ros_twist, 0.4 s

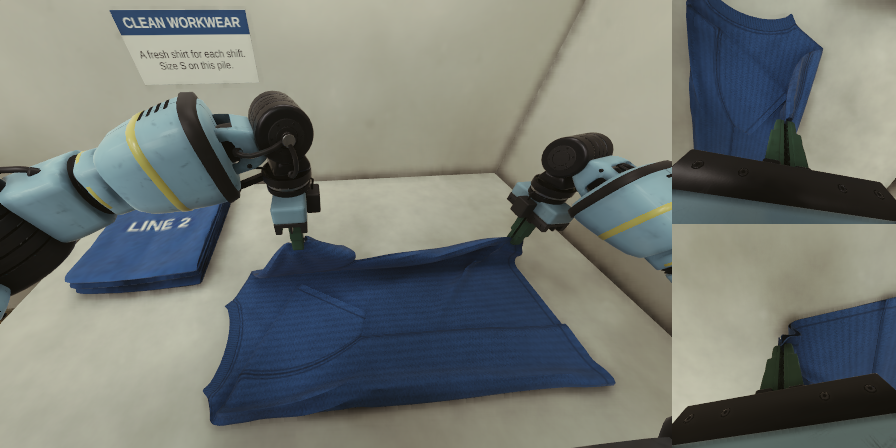R 551 -466 79, -1 1 -100, -100 0 1, 3. L 513 31 162, -1 0 -100, 100 0 -1, 3. Base. Head -6 43. Camera 207 -8 486, 73 -7 -68, -10 -99 0

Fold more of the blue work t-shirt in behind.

right_twist: {linear: {x: 0.026, y: -0.002, z: -0.001}, angular: {x: 0.00, y: -0.01, z: 0.00}}
right_gripper: {position: 0.005}
left_twist: {linear: {x: 0.000, y: 0.000, z: 0.000}, angular: {x: 0.00, y: 0.00, z: 0.00}}
left_gripper: {position: 0.004}
cmd_vel: {linear: {x: -0.030, y: 0.000}, angular: {z: -0.001}}
head: {pan: 0.00, tilt: 0.00}
